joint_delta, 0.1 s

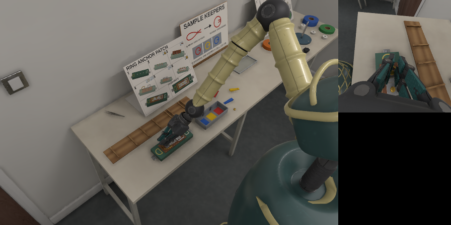R joints 127 26 26 126 -19 7 -55, 631 -25 872, 25 59 -77, 92 -40 0, 11. Torso joints 628. Camera 69 470 1943, 48 -45 -75, -69 -73 0

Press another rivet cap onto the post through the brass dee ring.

R501499500500501501500489
